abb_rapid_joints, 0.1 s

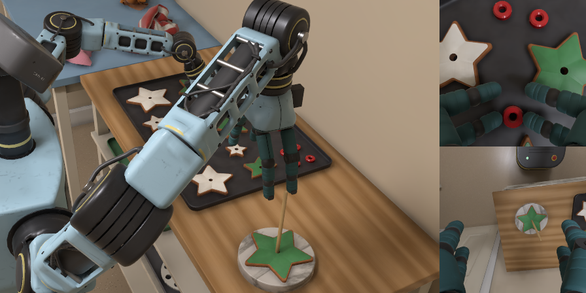R joints -17 145 50 75 140 -115 -60, 399 -257 370, 0 0 -100, 0 100 0, 112, tips 19 -66 131, 19 66 131, -19 66 131, -19 -66 131. L joints 112 65 -121 84 -74 52 -103, 595 374 12, 42 -20 -88, -44 -90 0, 22, tips 19 19 109, 19 -19 109, -19 -19 109, -19 19 108. Torso joints 553. Base. Camera 73 -852 912, 31 73 -61, 93 -37 4
T_ROB_R: MoveAbsJ [-16.9,145.1,49.6,74.8,140.4,-115.2,-60.0], vmax, fine, tool0;
T_ROB_R: g_MoveTo 111.7;
T_ROB_R: Set_thumb [18.6,-65.8,131.2];
T_ROB_R: Set_index [18.6,65.7,131.2];
T_ROB_R: Set_middle [-18.6,65.7,131.2];
T_ROB_R: Set_ring [-18.6,-65.7,131.2];
T_ROB_L: MoveAbsJ [111.5,64.9,-121.2,84.2,-74.0,51.9,-102.5], vmax, fine, tool0;
T_ROB_L: g_MoveTo 22.2;
T_ROB_L: Set_thumb [18.6,19.4,108.8];
T_ROB_L: Set_index [18.6,-19.0,108.9];
T_ROB_L: Set_middle [-18.6,-19.1,108.8];
T_ROB_L: Set_ring [-18.6,19.1,108.5];
Set_torso [552.5];
Set_base [0.0,0.0,0.0];

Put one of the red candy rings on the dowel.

T_ROB_L: MoveAbsJ [111.5,65.0,-121.2,84.3,-74.0,51.9,-102.5], vmax, fine, tool0;
T_ROB_L: g_MoveTo 20.8;
T_ROB_L: Set_thumb [18.6,17.0,108.9];
T_ROB_L: Set_index [18.6,-16.6,108.9];
T_ROB_L: Set_middle [-18.6,-16.7,108.9];
T_ROB_L: Set_ring [-18.6,17.2,108.5];
Set_base [0.0,-0.1,0.0];
